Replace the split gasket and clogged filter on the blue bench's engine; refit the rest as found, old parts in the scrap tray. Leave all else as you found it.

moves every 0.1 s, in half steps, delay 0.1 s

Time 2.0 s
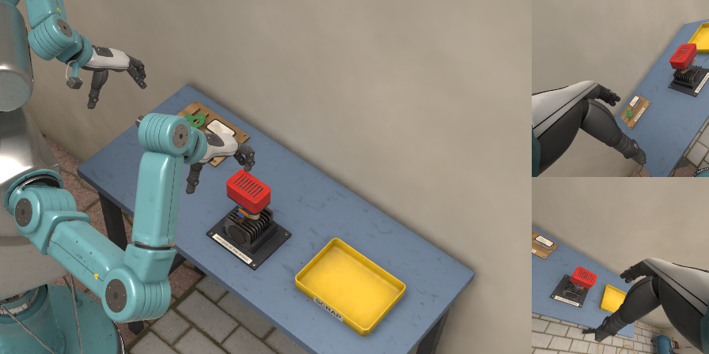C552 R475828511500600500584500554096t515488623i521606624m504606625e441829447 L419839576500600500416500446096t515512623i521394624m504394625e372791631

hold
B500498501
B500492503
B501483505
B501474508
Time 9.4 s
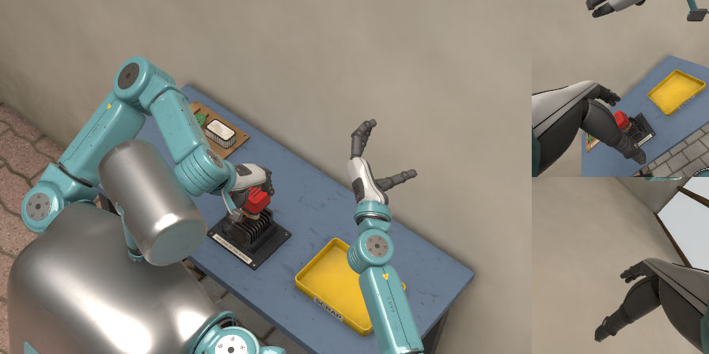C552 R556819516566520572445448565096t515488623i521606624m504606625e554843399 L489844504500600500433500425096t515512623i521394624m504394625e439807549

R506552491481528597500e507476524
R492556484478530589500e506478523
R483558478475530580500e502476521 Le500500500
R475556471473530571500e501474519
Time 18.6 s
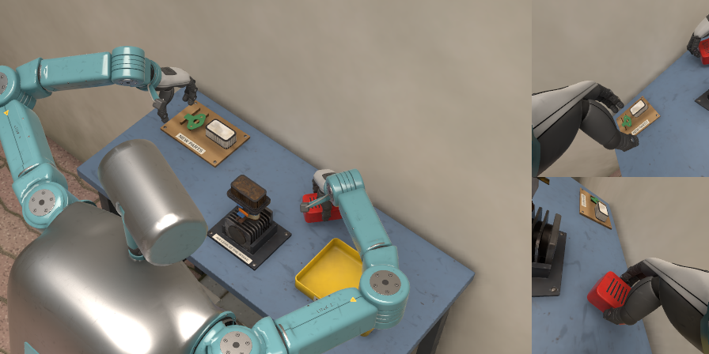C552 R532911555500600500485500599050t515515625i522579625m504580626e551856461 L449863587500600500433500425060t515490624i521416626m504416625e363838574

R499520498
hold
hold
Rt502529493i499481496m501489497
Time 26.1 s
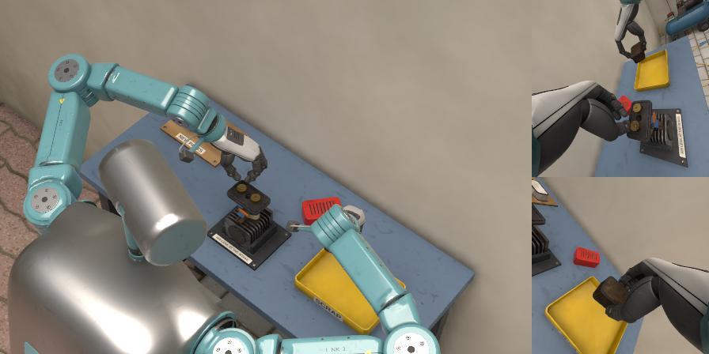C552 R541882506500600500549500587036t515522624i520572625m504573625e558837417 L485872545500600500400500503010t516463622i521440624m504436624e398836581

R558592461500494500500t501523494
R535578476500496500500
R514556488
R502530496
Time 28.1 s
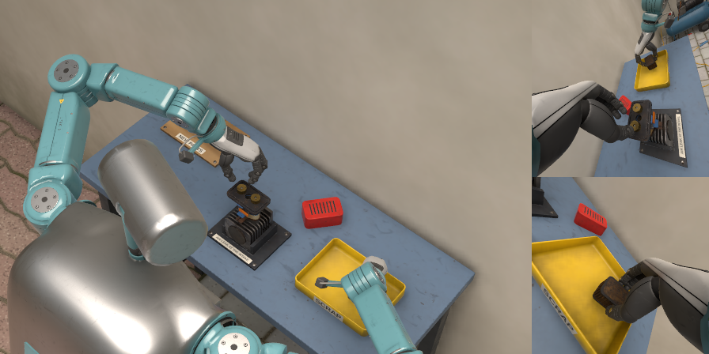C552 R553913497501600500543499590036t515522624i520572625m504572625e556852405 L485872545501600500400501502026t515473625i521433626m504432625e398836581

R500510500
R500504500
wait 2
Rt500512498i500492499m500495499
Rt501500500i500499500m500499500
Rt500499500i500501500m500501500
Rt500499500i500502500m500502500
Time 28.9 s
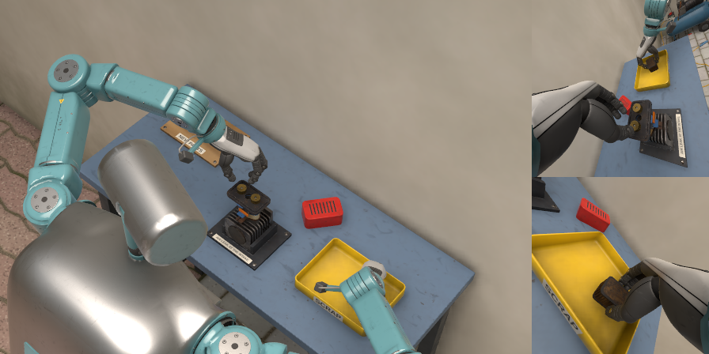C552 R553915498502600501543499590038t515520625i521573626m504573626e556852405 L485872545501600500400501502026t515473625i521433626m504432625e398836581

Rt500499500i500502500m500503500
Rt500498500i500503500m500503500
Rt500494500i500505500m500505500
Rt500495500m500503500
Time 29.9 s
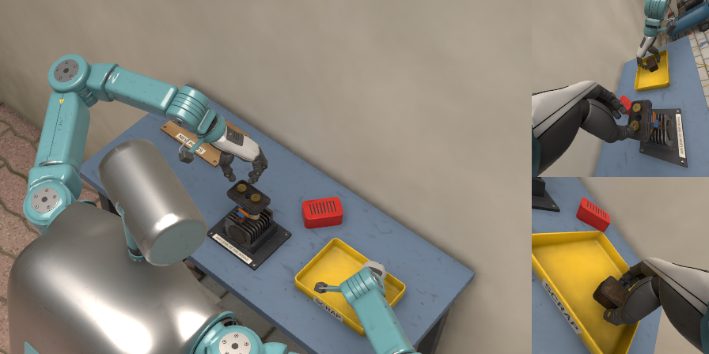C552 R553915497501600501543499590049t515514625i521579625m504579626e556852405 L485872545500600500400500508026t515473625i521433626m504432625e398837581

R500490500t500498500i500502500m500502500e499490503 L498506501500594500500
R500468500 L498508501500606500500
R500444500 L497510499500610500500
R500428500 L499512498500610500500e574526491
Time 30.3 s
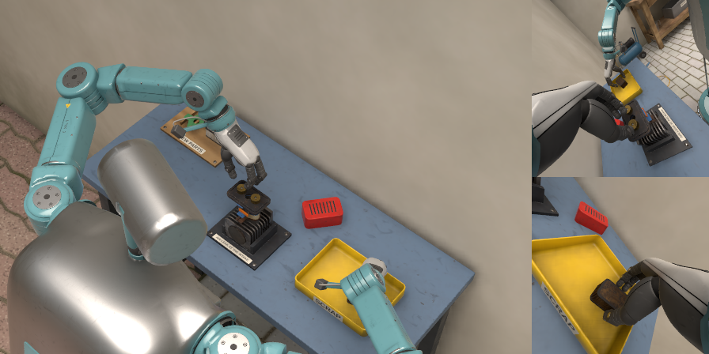C552 R553911497502600501543499590052t515513625i521580625m504580626e556851404 L485873545500600500424500565026t515473625i521433626m504432625e401843581

R497418499498492501500 L500514500500610500500e584516484
R491412497498478501500 L500514500500610500500e590510475
R484414494500456500500 L500512500502610499500e594506468
R474424491500432500500 L500512500502610499500e588486462
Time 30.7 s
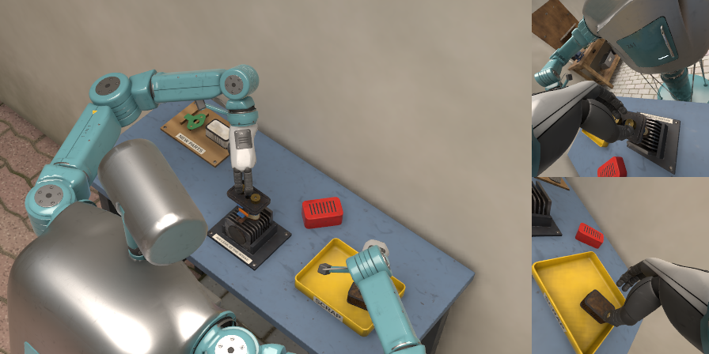C552 R551891497501600500528499596053t515513625i521581625m504580626e555844401 L484876545500600499504501600026t515473625i521432626m504432625e423848576

R469440487498416501500 L500512500503610501500e580456458
R467450486499410503500 L501506502503608501500e570434453
R465460488499410503500 L501504502502608499500e556414447
R465468488501410502500 L502506503502610499500e548402439
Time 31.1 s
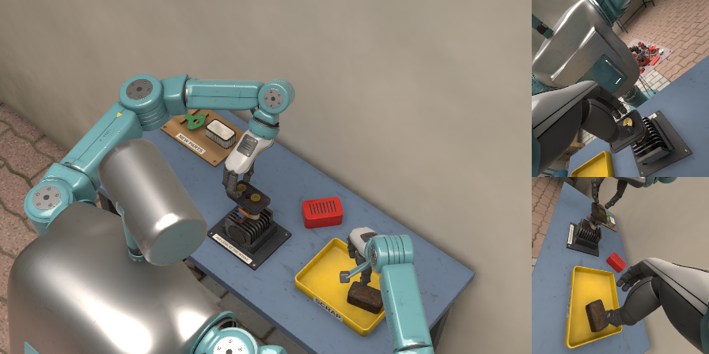C552 R544879494501600500466500594053t515513625i521581625m504580626e555842402 L485878545500600499575500567026t515473625i521432626m504432625e437835567

R468476488501418502500 L502508503502610499500t500493500i500507500m500505500e541414439
R476484492498436501500 L502512503500608500500e530440448
R484490494498458501500 L501514502500588500500t500493500i500507500m500505500e516468470
R492496498500480500500 L500508500500548500500t500499499i500508499m500505500
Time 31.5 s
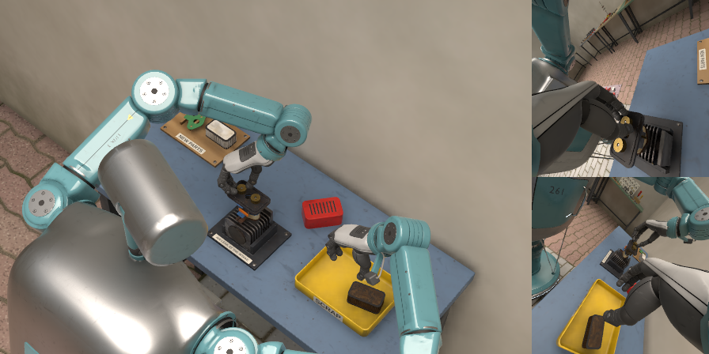C552 R538876492500600500427500568053t515513625i521581625m504580626e557841409 L485880546500600500600500498016t516469625i521439626m504437625e443822556

R497500499 L499504498500514500500i500502499m500505500
L499504498500498500500t499499499m500505500
L500502500500492500500t499494499i499505499m500501500
L500502500500484500500t500484496i499512497m500503498
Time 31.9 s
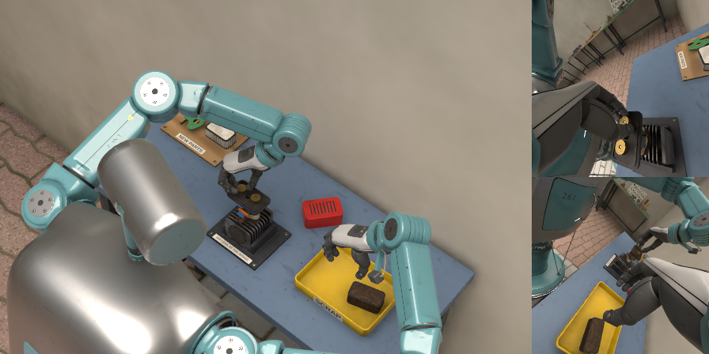C552 R538875492500600501425500566053t515513625i521581625m504580626e557841409 L485880546499600500600501493015t516470625i522440625m504440626e443822556

L500502500500462500500t502474491i499518494m500506496
Re500498500 L499502498499422498500t502471489i499519492m500509496e487508516
L498502497499394498500t503471488i498519492
L498500497500384500500m501509496
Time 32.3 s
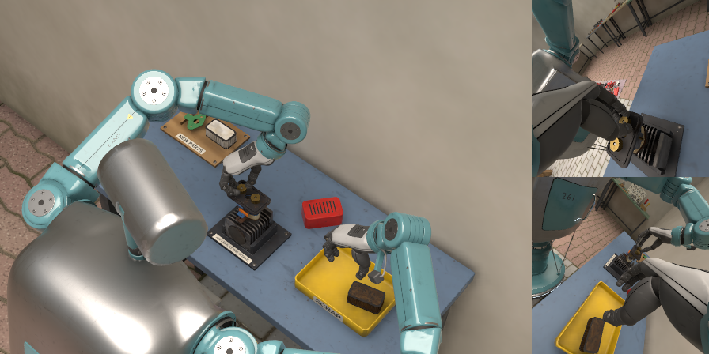C552 R538876492500600501425500566053t515513625i521581625m504580626e557841409 L485880546500600500590500543011t514468624i523443625m504440625e441824560

L499500496500382500500t505472489
L501502494499380498500e424518559
L501502494499382498500e405542567
L502500496497382499500
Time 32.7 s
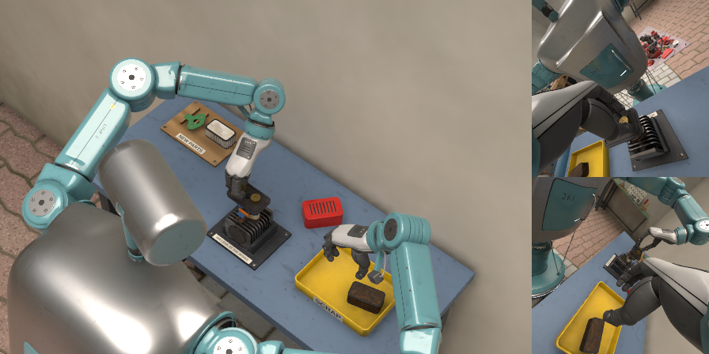C552 R538876492500600501425500566053t515513625i521581625m504580626e557841409 L484880545500600501536499593011t515468625i521443626m504441625e430826568

L502500496497382499500
Re500498500 L503500498500382500500e398476521
L503500498500384500500
L504500499499386498500e422440488
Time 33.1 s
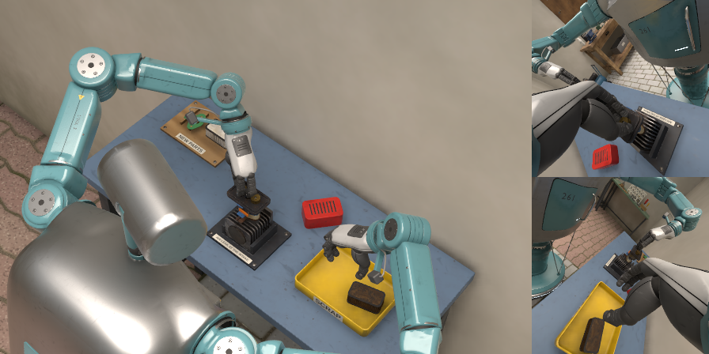C552 R538875492500600501425500566053t515513625i521581625m504580626e557840409 L484880545499600501444499583011t515468625i521443626m505441625e404825577

L504502499499392498500
L504500499499404498500t504478492i499514494m500506497e471396447
L504500499499412498500t504476491i499515494m500507497
L504500499500422500500t505472489i499517492m500508496
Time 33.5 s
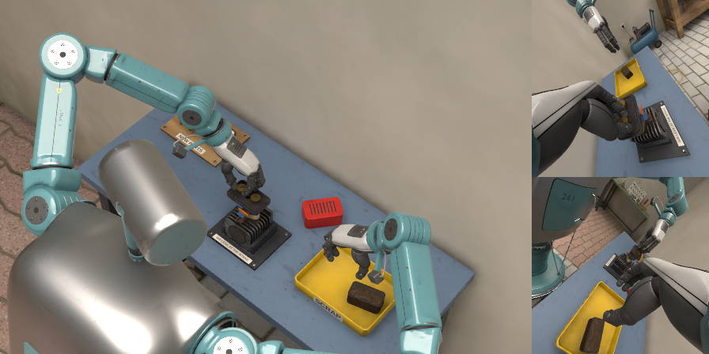C552 R538875492500600501425500566053t515513625i521581625m504580626e557840409 L485880544500600500403500525012t515468625i522443626m504441625e398804566

L503500501500438500500t505471488i498518492
L501500502500452500500e534432414
L501500502500456500500e523466448
L502500503499456498500m501509496e516482467
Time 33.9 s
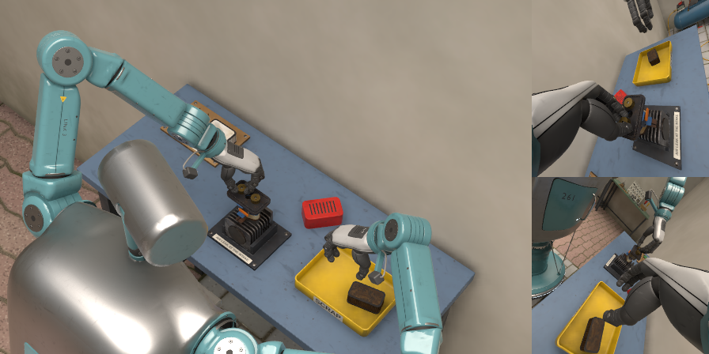C552 R538876492500600501425500566053t515513625i521581625m504580626e557840409 L485880544500600500400500491011t515468624i520442626m504440625e403789550

L502500503499456498500e513494487
L502502503500432500500e517512515
L502502503500402500500e539528529
L502500503500386500500e563540532
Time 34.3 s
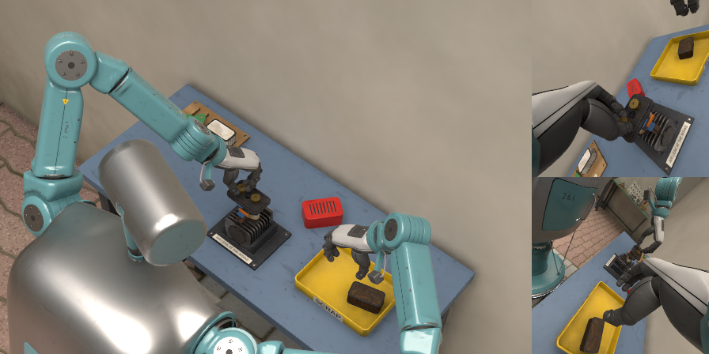C552 R538875492500600501425500566053t515513625i521581625m504580626e557840409 L486880544500600500414500450011t517467624i519442626m504441625e407788547

L502500503500382500500e582552532
L501500504499380498500e591566530
L498500504500380500500t502472489i500520492m501508497e590558509
L498500504500382500500
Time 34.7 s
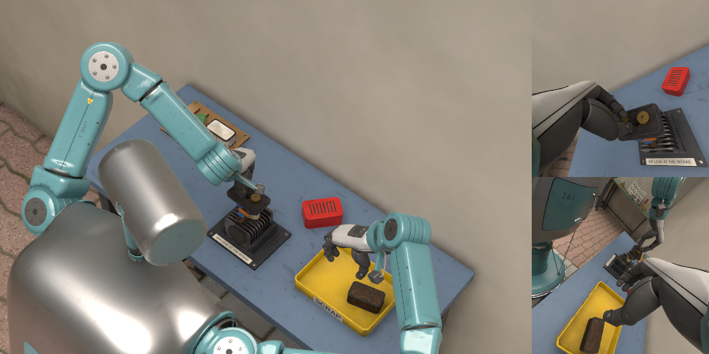C552 R538875492500600501425500566053t515513625i521581625m504580626e557840409 L486880545501600500482500402011t517468624i519442626m504441625e422798554

L497500502501382502500
L496500501500382500500
L494500499498386501500t501476491i503520492m500507497e549526476
L496500498498420501500t500490497i502508498m500503499
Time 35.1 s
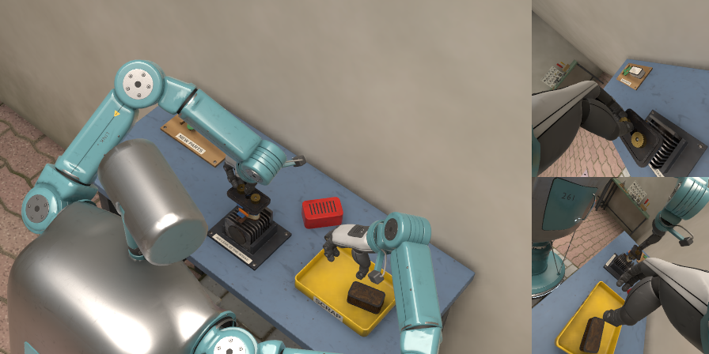C552 R538876492500600500425500566053t515513625i521581625m504580626e557840409 L486880546500600500571500429011t518467624i518441626m504441625e440806548

L499500498500462500500t499500500i499500500m500499500e514518503
L499498498500492500500t499502500i496498500
L499498498500504500500t500502500i497498500m500498500
L499494498500518500500t500502499i498498499m500498499
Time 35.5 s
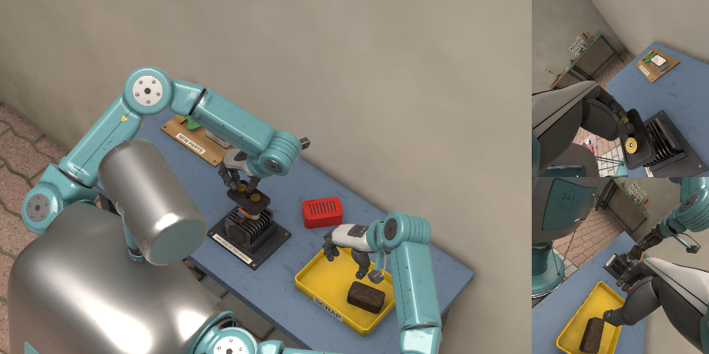C552 R538876492500600501425500566053t515513625i521581625m504580626e557841409 L485880546499600501581501442016t518470625i518439626m504439625e442809548

L499490498500530500500t500503500i499496499m500496500
L500492500500526500500t498505500i501493499m500494500
Lt498503500i502494499
Lt498501500i503497500
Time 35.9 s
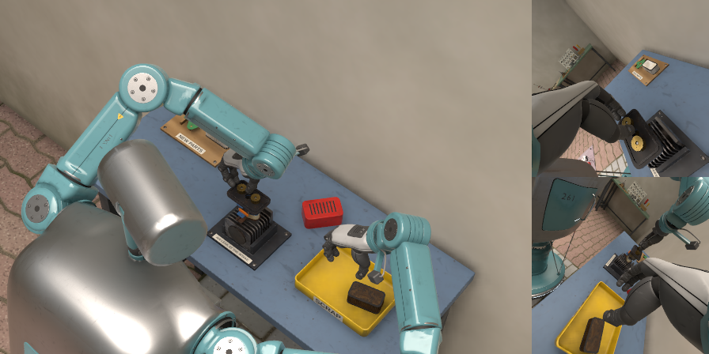C552 R538875492500600501425500566053t515513625i521581625m504580626e557841409 L485878546499600501571501430026t516474625i518432625m504433625e440807548

Li503500500
hold
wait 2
R500502500
hold
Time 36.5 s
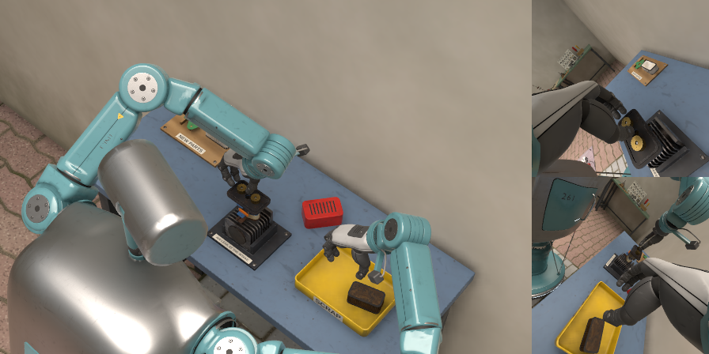C552 R538876492500600501425500566053t515513625i521581625m504580626e557841409 L485878546499600501571501430027t515474625i521432625m504432625e440807548

hold
hold
L500496500499548498500
L502492499499596498500
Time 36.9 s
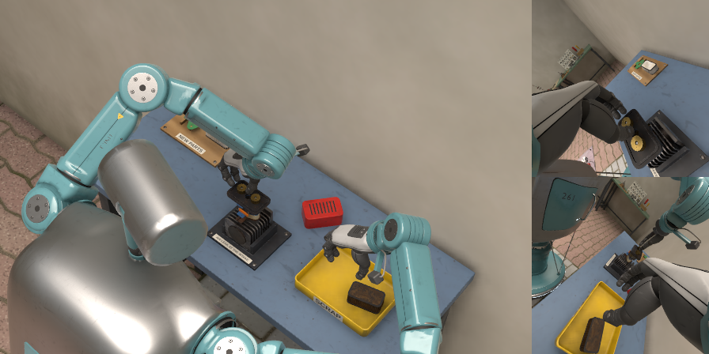C552 R538876492500600501425500566053t515513625i521581625m504580626e557841409 L485878546500600500562500421027t515474625i521432625m504432625e438806549

R499498498 L502492499499616498500e441478530
L502498499500616500500e430484540
L501500497500616500500
L501500497500616500500
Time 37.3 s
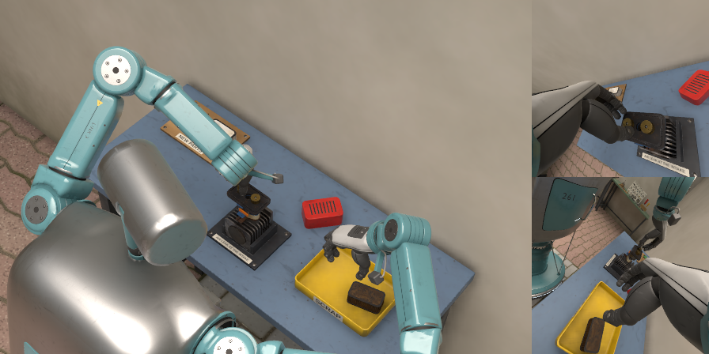C552 R538876492500600501425499566053t515513625i521581625m504580626e557840409 L486877545500600500492500400027t515474625i521432625m504432625e428803555

L499500498500616500500e405528562
L499500498500616500500
L498500497498612501500e406548554
L497500499498608501500
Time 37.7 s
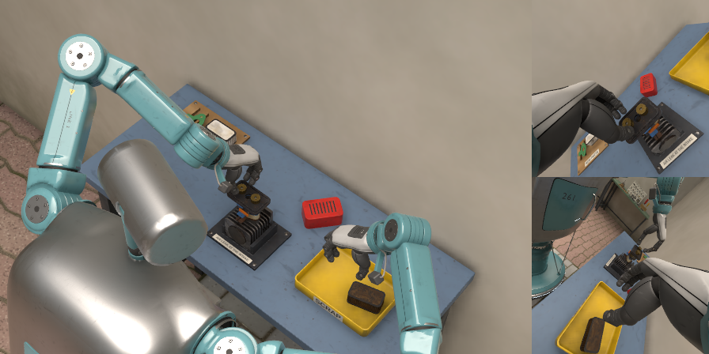C552 R538876492500600501425500566053t515513625i521581625m504580626e557840409 L486877544500600500414500449027t515474625i521432625m504432625e404811570

L498500501500600500500
L499500503499592498500
L498502501500588500500e484562526
Re500502500 L500500500500590500500e504588531
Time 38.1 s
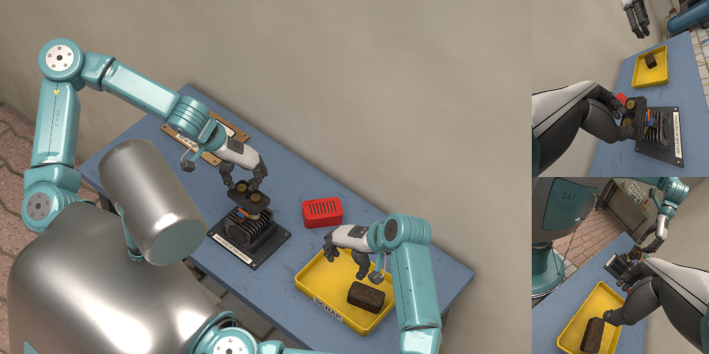C552 R538876492500600501425500566053t515513625i521581625m504580626e557841409 L485877544500600500401500516027t515474625i521432625m504432625e395823577

L498500501500592500500e529606529
L497502502500600500500e548596518
L497504502500610500500
L498500501500616500500
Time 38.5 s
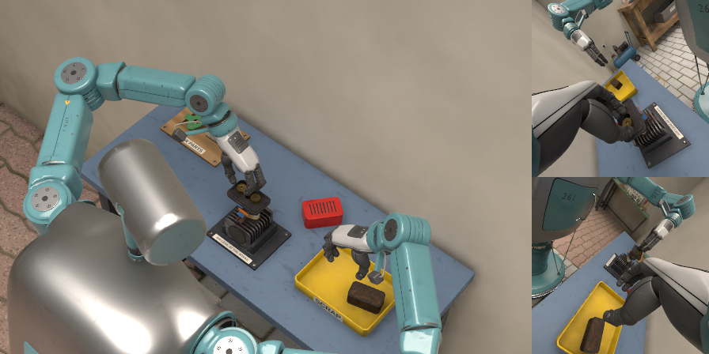C552 R538876492500600501425500566053t515513625i521581625m504580626e557841409 L484877545500600500437500578027t515474625i521432625m504432625e404842581

L498500501502618499500
L500500500502618499500e604496471
L501502502503618501500
L501500502503618501500e597478454
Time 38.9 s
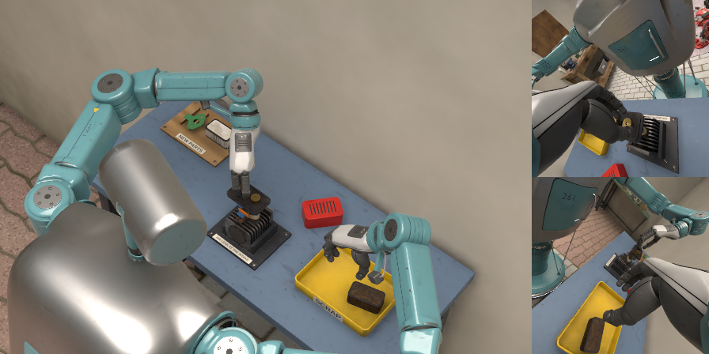C552 R538876492500600500425500566053t515513625i521581625m504580626e557841409 L484877545501600499517501598027t515474625i521432625m504432625e424844576

L501500502503618501500e585452447
L501500502504618499500e572424442
L502504503504618499500t500499500m501501500e557406435
L501510504504618499500t500494500i500505500m501505500e546410435
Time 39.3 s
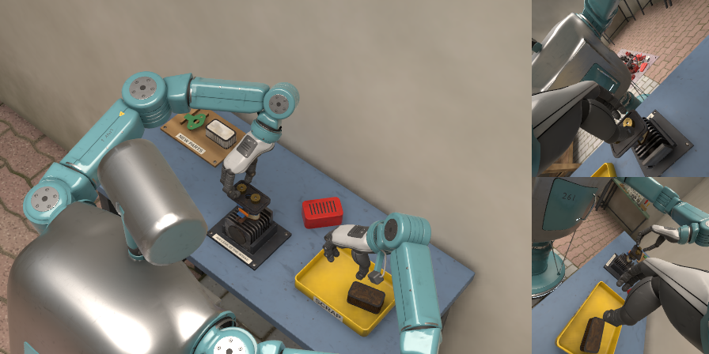C552 R538876492500600501425500566053t515513625i521581625m504580626e557841409 L485878545501600499580500560027t515474625i521432625m504432625e436836567

L501512504503618501500e531434445
L501512502501586502500t500495500i500505500m500505500e516470470
L501506502500538500500t499500500i500505500m500505500e507488488
L501502502500502500500i500505500m500505500
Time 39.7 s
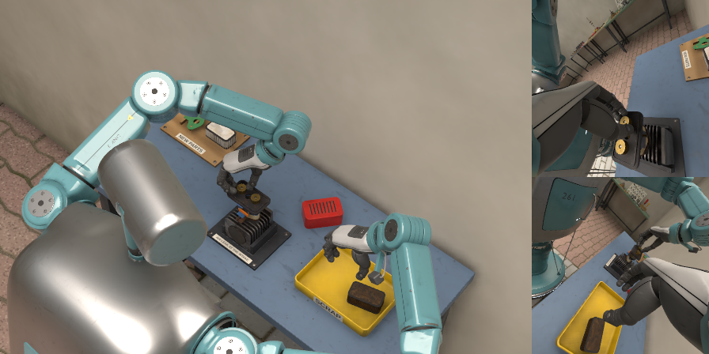C552 R538876492500600501425500566053t515513625i521581625m504580626e557841409 L485880546500600500600500493017t516470625i521438625m504438625e443822556

L500500500502484499500i500505500m500505500
L499502498502452499500m500500499
L499502498499414498500t501489497i500505498m500502498e482512524
Re500498500 L499500498499390498500t502481494i500509496m500505497e470506530
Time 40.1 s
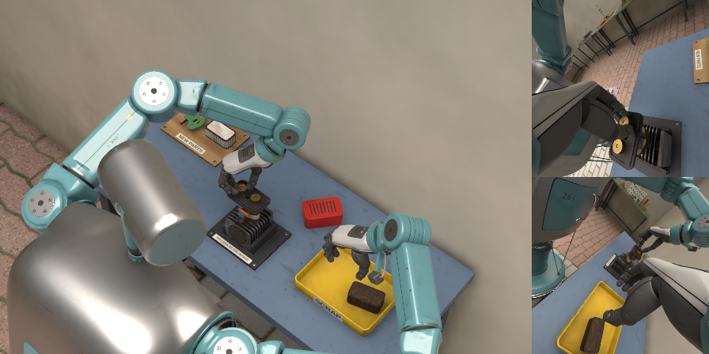C552 R538876492500600501425500566053t515513625i521581625m504580626e557840409 L485880546500600500596500528015t514471625i521441626m504440625e442823559

L499500498500384500500t503476492i499512495m500508497
L499500498500382500500t502481494i499510496m500507498
L498498497500382500500t502484495i499509497m500506498e419528562
L499498496500382500500e407544566
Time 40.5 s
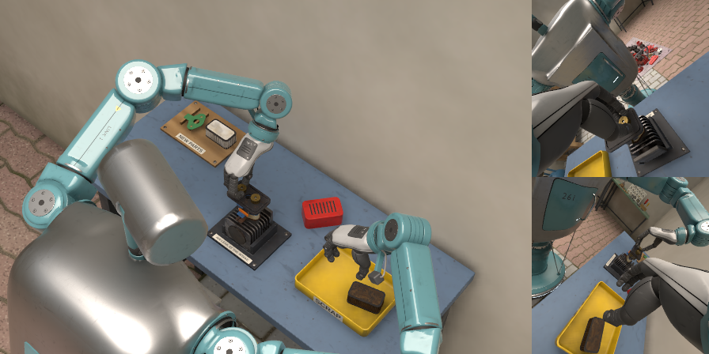C552 R538876492500600501425500566053t515513625i521581625m504580626e557840409 L484880545500600501542499591013t515469624i521442625m504441625e429826569

L501500497497382499500t502485496i499508497m500505498
L501498497499382498500
L502498499500382500500t502483495i499510497m501506498e399472515
L503500498500384500500t502481494i499511496m501506497
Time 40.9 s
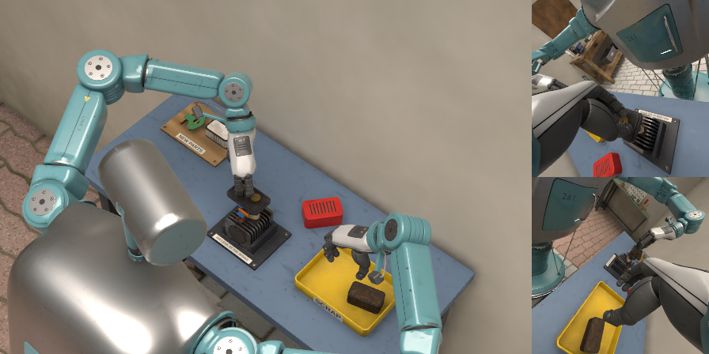C552 R538876492500600501425500566053t515513625i521581625m504580626e557840409 L484880545500600501468499595013t515469624i521441625m504440625e413829576

L504500499499388498500t502479493i499513495m501507497e427436484
L503500501499396498500t502482494i499511496
L503500501499406498500t502480493i500512495e477398445
L504500499500414500500t502479493i500513495
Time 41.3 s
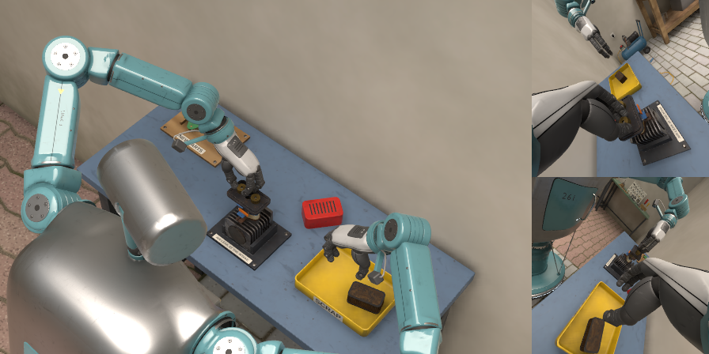C552 R538876492500600501425500566053t515513625i521581625m504580626e557840409 L485880544500600500407500537012t515468624i521442625m504440625e397810571

L503498501500424500500e532370387
L503498501499438498500t502482494i498510496m500506497
L501498502497448499500t502486495i498508497e536432410
L501500502498452501500e525466447
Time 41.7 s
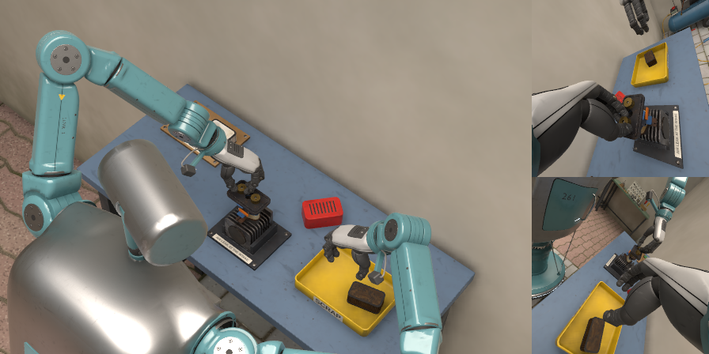C552 R538876492500600501425500566053t515513625i521581625m504580626e557840409 L485880544500600500400500491012t515468624i521441625m504440625e404788549

L501500502500452500500m500506498e516486474
L501500502500434500500t502485495i499510496e516502499
L502500503500406500500t502483495i499511496e532520522
L502498503500386500500t501485496i500510497e556534530
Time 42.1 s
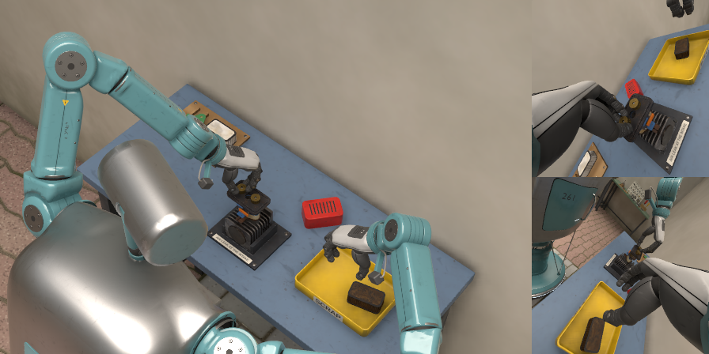C552 R538876492500600501425500566053t515513625i521581625m504580626e557840409 L486880545499600500417499445012t516468624i521441625m504441625e409788547

L502498503502382499500t501483494i500511496m501506497e576548530
L501498504502382499500t501480493i499512495m501507497e587564533
L499498506500380500500t502479493i499512495e589574531
L498498504500380500500e583556504
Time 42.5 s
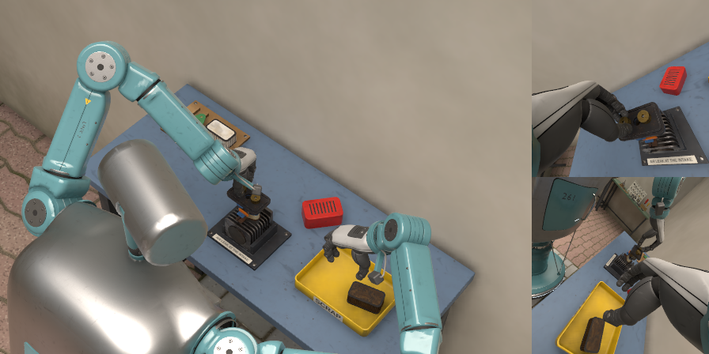C552 R538876492500600501425500566053t515513625i521581625m504580626e557840409 L486880545500600499488500401012t515469624i521442625m504441625e426801554

L497500502500382500500
L497498502501382502500e564516459
L497498502501382502500t502480493
L497498502500412500500t501490497i499505498m500503498
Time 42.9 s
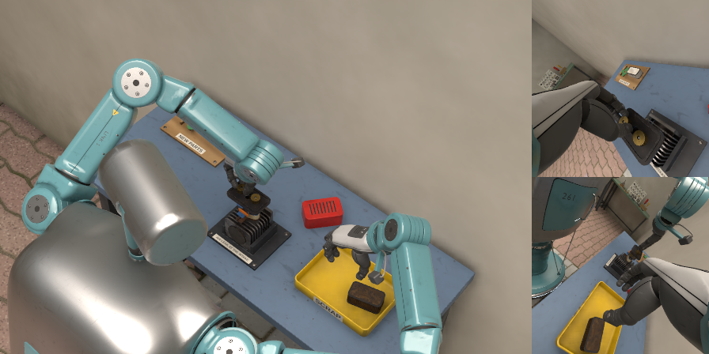C552 R538876492500600501425500566053t515513625i521581625m504580626e557840409 L485880546500600500569500427012t515468624i522442625m504441625e440806548

L498498501500456500500t500501500i499500500m500500499
Li500499500m500499500
L499496498502502499500t500501500i500498500m500498500
L500492500500514500500t500501500i500498500m500498500
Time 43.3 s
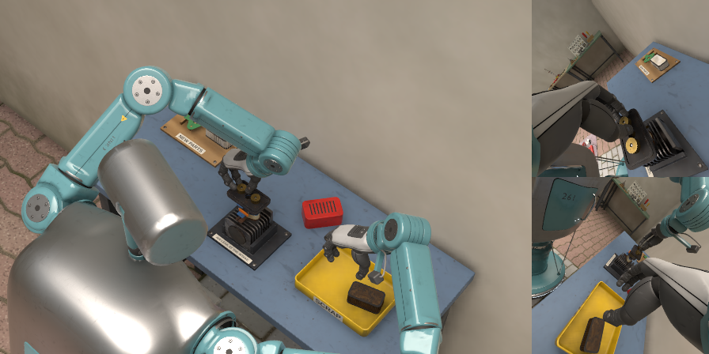C552 R538876492500600501425500566053t515513625i521581625m504580626e557840409 L485880546500600500581500441016t515471625i522440625m504439625e441808548

L500490500500528500500t500503500i500497500m500497500
L500492500500526500500t500505500i500494500m500494500
L500496500500514500500t500503500
Lt500501500
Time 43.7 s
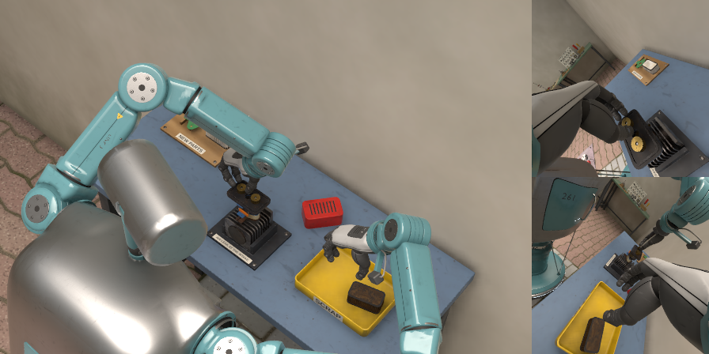C552 R538876492500600501425500566053t515513625i521581625m504580626e557840409 L485878546500600500571500430025t515475625i522435625m504434625e439806548

hold
hold
L500498500500530500500e487486499
L500496500500576500500
L501494497499606498500
